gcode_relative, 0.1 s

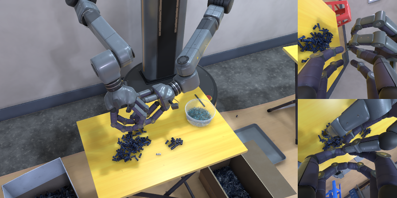R 515 -390 621, 36 24 -90, 35 86 37, 1, tips 22 -10 157, 22 11 155, -22 8 156, -22 -8 156. L 456 -371 616, 19 -95 -25, -15 -28 95, 20, tips 22 20 176, 22 -20 176, -22 -19 176, -22 19 176. Camera 1151 -582 1441, -65 25 -71, 36 93 0

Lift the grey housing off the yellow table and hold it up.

T1 G91 G1 X0.0 Y0.0 Z0.0 A0.0 B0.0 C0.0 S0.0
T2 G91 G1 X0.0 Y0.0 Z0.0 A0.0 B0.0 C0.0 S19.8
